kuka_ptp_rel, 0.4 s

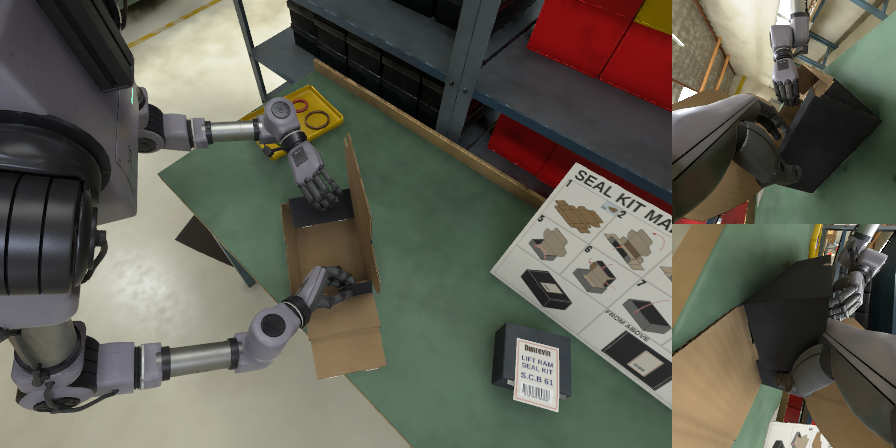R joints -33 2 96 -94 32 10, 330 -139 43, 83 -8 -54, 10 100 0, 0, tips 13 39 123, 21 52 125, 5 53 125, -11 53 122, -28 48 109. L joints -16 11 93 -101 70 52, 343 92 81, 46 -40 -79, 18 91 -36, 51, tips 15 -14 125, 24 -81 125, 5 -79 125, -14 -79 122, -35 -80 110. Torso joints 617. Base. Camera 275 -452 841, 8 52 -85, 96 -26 -6

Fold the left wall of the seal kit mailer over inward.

L: PTP_REL {A1 2.17, A2 0.31, A3 -2.55, A4 1.15, A5 3.92, A6 2.25}
L: GRIP(49.1)
L: SET_index({index_x 0.0, index_y 1.1, index_z 0.0})
